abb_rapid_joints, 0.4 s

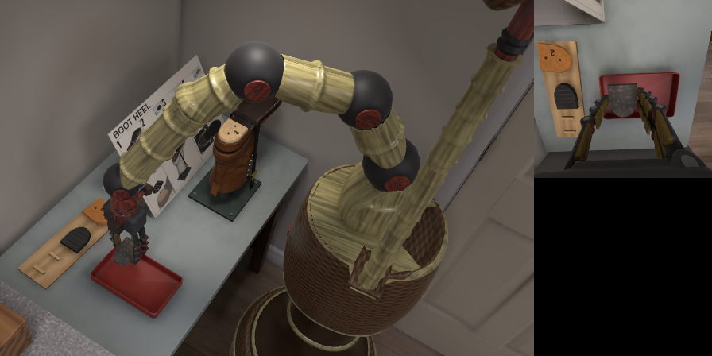R joints -29 33 33 83 0 31 -56, 553 285 104, -1 -1 -100, -100 9 1, 57. Torso joints 246. Camera 100 928 1372, 14 -63 -76, -90 -40 16
MoveAbsJ [-28.6,33.2,32.8,83.0,-0.4,31.5,-56.1], vmax, fine, tool0;
g_MoveTo 57.2;
Set_torso [246.2];

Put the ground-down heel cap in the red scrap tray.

MoveAbsJ [-29.1,36.8,33.3,80.4,0.2,29.3,-56.1], vmax, fine, tool0;
g_MoveTo 48.2;
